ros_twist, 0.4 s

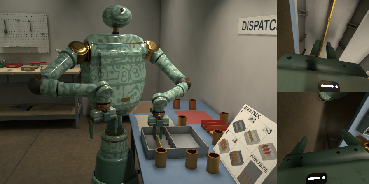R 352 -239 156, 0 0 -100, 0 100 0, 110. L 342 93 56, 0 -1 -100, 45 89 -1, 24. Base. Camera 1352 -695 634, -81 53 -24, 54 84 1

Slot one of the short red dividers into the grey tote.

right_twist: {linear: {x: 0.000, y: 0.000, z: 0.000}, angular: {x: 0.00, y: 0.00, z: 0.00}}
right_gripper: {position: 0.110}
left_twist: {linear: {x: 0.021, y: 0.054, z: 0.123}, angular: {x: 0.01, y: -0.01, z: -0.04}}
left_gripper: {position: 0.024}
cmd_vel: {linear: {x: 0.000, y: 0.000}, angular: {z: 0.000}}
